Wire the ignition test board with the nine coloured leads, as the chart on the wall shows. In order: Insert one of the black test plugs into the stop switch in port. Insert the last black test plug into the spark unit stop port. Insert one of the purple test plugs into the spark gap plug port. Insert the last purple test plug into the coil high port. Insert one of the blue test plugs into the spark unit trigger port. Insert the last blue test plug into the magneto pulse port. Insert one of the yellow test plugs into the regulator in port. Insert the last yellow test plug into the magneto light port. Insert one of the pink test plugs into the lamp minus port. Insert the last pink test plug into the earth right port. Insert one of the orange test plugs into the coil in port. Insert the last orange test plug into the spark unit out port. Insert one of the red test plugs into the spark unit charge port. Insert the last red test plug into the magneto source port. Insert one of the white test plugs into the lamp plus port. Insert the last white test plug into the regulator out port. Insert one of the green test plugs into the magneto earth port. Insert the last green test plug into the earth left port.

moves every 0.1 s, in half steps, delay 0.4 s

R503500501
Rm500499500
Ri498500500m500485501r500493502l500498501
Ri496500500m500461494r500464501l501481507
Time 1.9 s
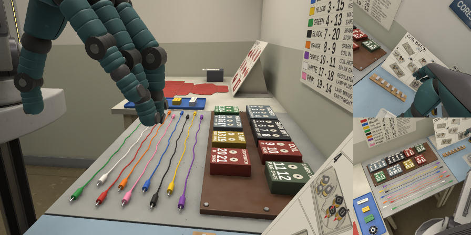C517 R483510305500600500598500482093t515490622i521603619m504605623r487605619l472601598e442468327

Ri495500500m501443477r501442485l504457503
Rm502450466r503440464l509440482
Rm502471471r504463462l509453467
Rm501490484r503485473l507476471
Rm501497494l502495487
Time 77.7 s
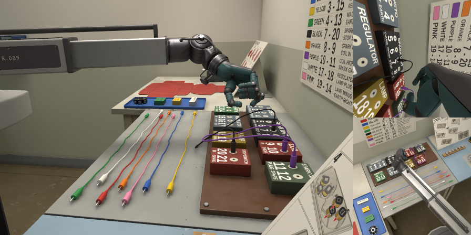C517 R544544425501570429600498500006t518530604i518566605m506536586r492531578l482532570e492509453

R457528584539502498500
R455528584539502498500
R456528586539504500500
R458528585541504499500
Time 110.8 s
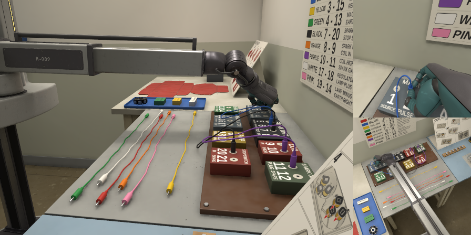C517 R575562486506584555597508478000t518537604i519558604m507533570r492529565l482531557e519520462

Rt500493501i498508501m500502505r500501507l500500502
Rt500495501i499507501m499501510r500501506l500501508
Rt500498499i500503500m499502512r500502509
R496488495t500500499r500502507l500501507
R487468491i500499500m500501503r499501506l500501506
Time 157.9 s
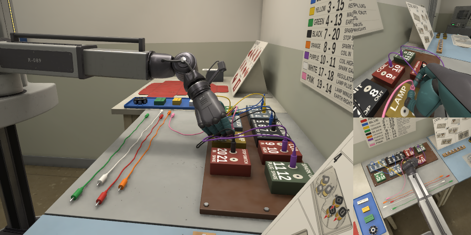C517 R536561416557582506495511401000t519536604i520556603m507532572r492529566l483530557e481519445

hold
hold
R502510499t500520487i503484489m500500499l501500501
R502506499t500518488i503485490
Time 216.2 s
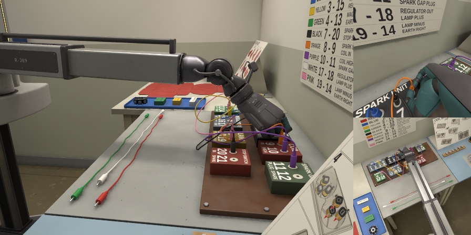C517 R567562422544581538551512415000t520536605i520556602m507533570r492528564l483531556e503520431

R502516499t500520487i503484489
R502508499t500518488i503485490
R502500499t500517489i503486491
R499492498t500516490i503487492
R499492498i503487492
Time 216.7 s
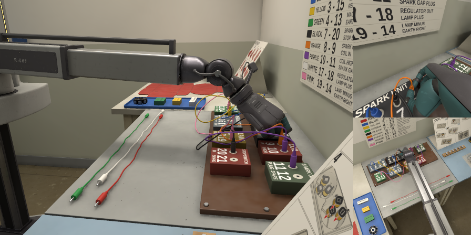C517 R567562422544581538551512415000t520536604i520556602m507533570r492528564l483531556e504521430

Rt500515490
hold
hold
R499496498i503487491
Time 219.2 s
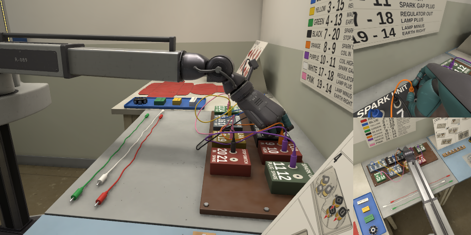C517 R567560422544581538551513415005t517531604i518564605m506536586r492531578l482532570e503518430

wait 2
R502500499497500499500
R503500501494498501500
R501502502493498499500
R501502502495500498500
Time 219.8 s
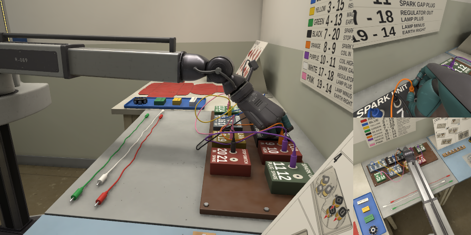C517 R567561422544581538551513415005t517531604i518564605m506536586r492531578l482532570e503519431

R501500502
hold
hold
Rt500501500i500498499
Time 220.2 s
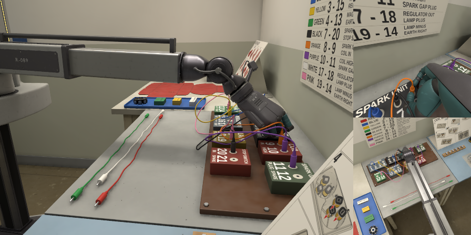C517 R567561422544583536552509415005t517531604i518564605m506536586r492531578l482532570e503519432

Rt500505500i501495499
hold
Ri501495499
Rt500502500i500495499
Rt500500498i500496498
Rt501510494i502489493m500499497r500499497l501500498
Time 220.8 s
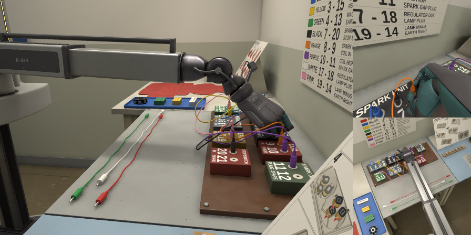C517 R567561422544583535552508415002t517532604i518562605m506536586r492531578l482532570e503519433

Rt502518489i504482487m500498496r500499496l501499496
Rt503521487i505481485m500498496r500499496l502499496
Rm500498496r500499496l502499496
R501500497t503521486m500498496r500499496l501500496
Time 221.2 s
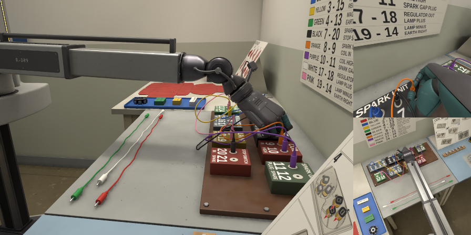C517 R567561422544583535552508415000t517535604i519558604m506536586r492531578l482532570e503519432

Rm500499496r500499496l501499496
Ri504481485m500499496r500499496l501499496
Ri505481485m500499496r500499496l501500496
Rm500499496r500499496
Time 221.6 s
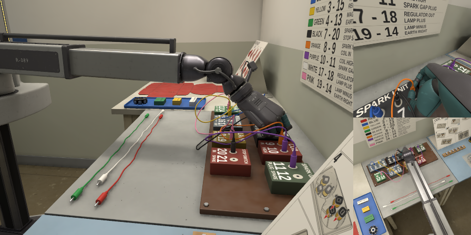C517 R567561422544583535552508415000t517536604i519557603m507534582r492530574l483531565e503519433

Rt503521485m500499496r500499496
R503506497503500503500i505480484m500500496r500500496l500500499
R504510494509500505500
R504514494507500506500
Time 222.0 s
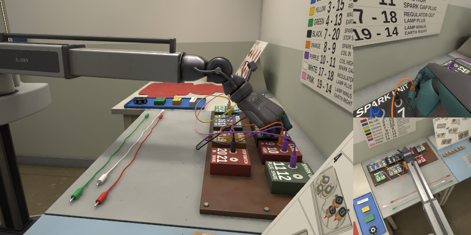C517 R567561422544583535552508415000t517537604i519557604m507532577r492528569l484530560e503519432

R503518497m500501498r500501497
R503518497
hold
hold
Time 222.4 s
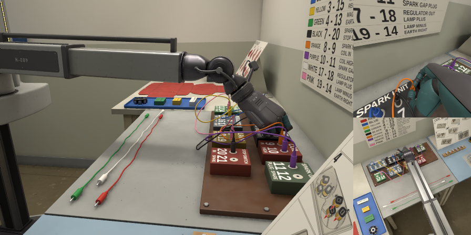C517 R567561422543582537552512415000t518537604i519557604m507532572r492528566l484531557e504519431

R503512497t502519487i504483487
R502506499t501518488i503484488
R502500499t501517489i503485489
R502496499t501516490i503485490
R501494497t501515490i502486490
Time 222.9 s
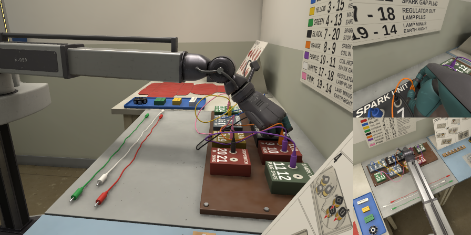C517 R567562422542583538552513415000t519536604i519557603m507533570r493529565l483531557e505519431

R501496497t502515491i503486491
Rt502514491
hold
Ri503487490
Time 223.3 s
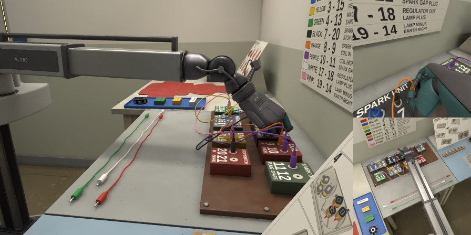C517 R567561422541583538551514415000t518536604i519557604m507533570r493529565l483531557e505518431

Rt501509494i502491494m500500503r499500502l500500502
R502500499t500501498i500501498m500500508r499501506l500501508
Rt500495500i499507501m500502510r499502512l500500510
Rt500493501i499508501l499502510
Rt500493501i499507501m500501504r500502506
R499500498t500497500i499503501m500501503r500501502l499502504
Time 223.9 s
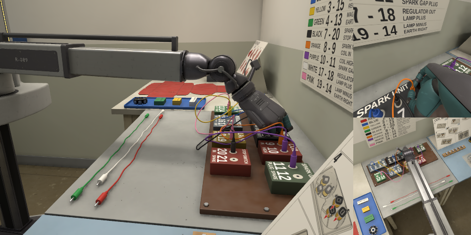C517 R567561422541583538551514415000t517536605i519557604m507533571r492529565l483531557e505518431

R498496496t500500499m499501503
R497478488i500499500m499501503
R495456480m500501503
R491438471m500501503
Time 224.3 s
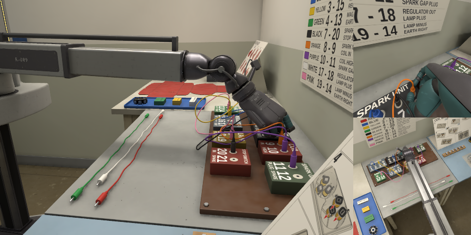C517 R567561422541583538551513415005t517530605i518565605m507534580r492531577l482532568e505518431

R486428465498498501500m500501503
R471442465491494504500
R455460468483492510500
R440482466476488515500
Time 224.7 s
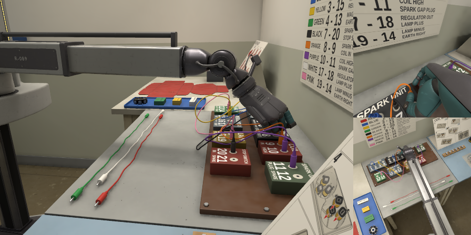C517 R567556420541583538551513415006t517530604i518566605m506535584r492531578l482533570e504514429

R431496465473486517500
R428502467473484519500
R429504469473484519500
R430504466472486520500
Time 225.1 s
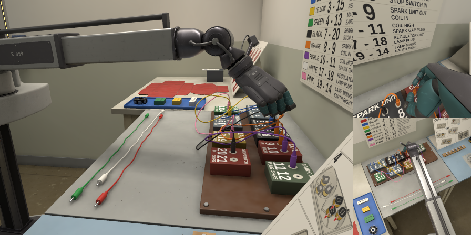C517 R560544412537587534554510416006t517530604i518566605m506536586r492531578l482533570e500502424

R427504465472486520500
R428504467472484520500
R429504469472484520500
R429504469472486520500
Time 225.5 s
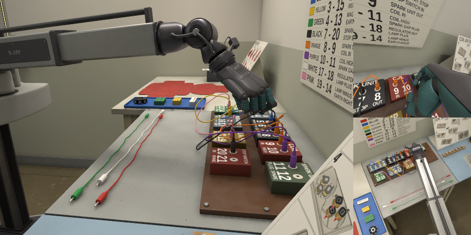C517 R545544404523596518563500422006t517530604i518566605m506536587r492531578l482533570e489500422

R430504466472486520500
R430510466472484520500
R429518469472484520500
R427526470472484520500
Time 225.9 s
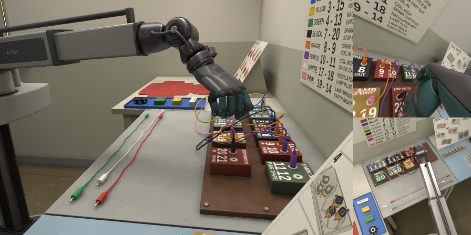C517 R528545396508600499572493431006t517530604i518566605m506536587r492531578l482533570e478500422

R429528469473486519500
R428530467472486520500
R430530468471484518500
R429530469472484520500
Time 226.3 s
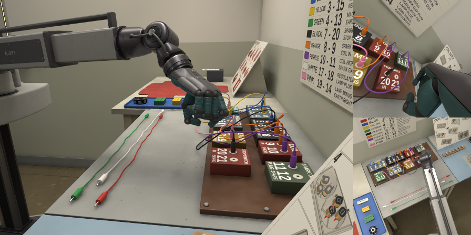C517 R512547388496597477580490441006t517530604i518566605m506536587r492531578l482533570e466503422

R426530468473486519500
R429528469473486517500
R428530467471484518500
R430530466472484520500
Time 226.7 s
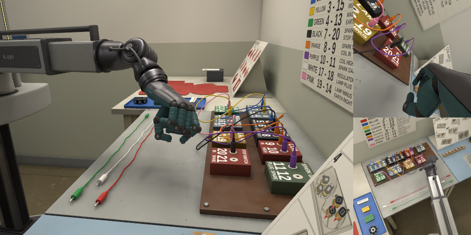C517 R496553380487589456588489454006t517530604i518566605m506536587r492531578l482533570e453511422

R433528469473486519500
R439526473476488515500
R445524477480488514500
R458518480483490512500
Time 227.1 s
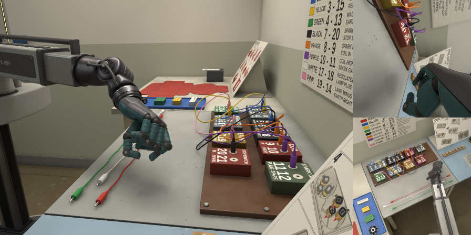C517 R480559372483575436594493466006t517530604i518566605m506536587r492531578l482533570e439520422

R469514486488494508500
R485508491493498503500
hold
hold
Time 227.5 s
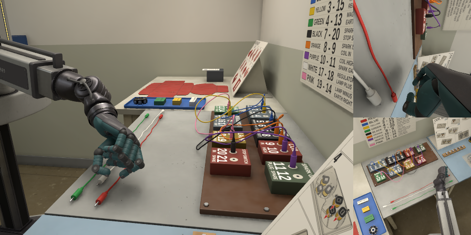C517 R466564365482560422597499477006t517530604i518566605m506536587r492531578l482533570e426528421

hold
hold
hold
hold
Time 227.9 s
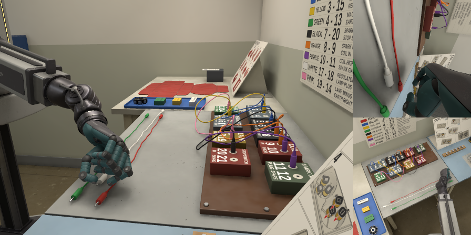C517 R462566363483554418598501480006t517530604i518566605m506536587r492531578l482533570e422531421

hold
R504520498498502501500
R503538497498504501500
R503542497498504501500
R502534499
R502520499
hold
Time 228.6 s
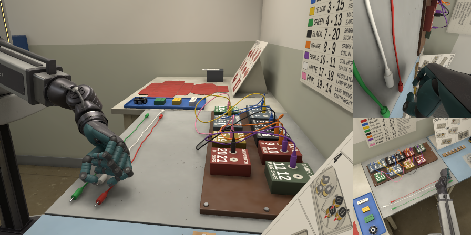C517 R462567363482554418598501479006t517530604i518566605m506536587r492531578l482533570e422533421

hold
hold
R502504499t500501500i500498500
Rt501505500i501495499
